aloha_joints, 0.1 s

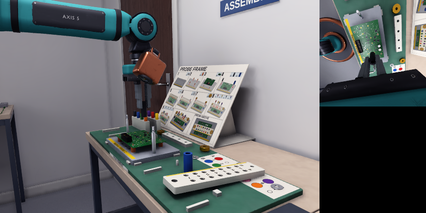R joints 7 -12 107 0 85 87, 527 -61 154, 0 -1 -100, 100 -7 0, 17. Camera 178 -729 265, 51 84 -16, 85 -52 -3
[0.126, -0.213, 1.869, -0.009, 1.484, 1.513, 0.15]

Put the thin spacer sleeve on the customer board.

[-0.001, -0.222, 1.878, -0.001, 1.486, 1.638, 0.00]
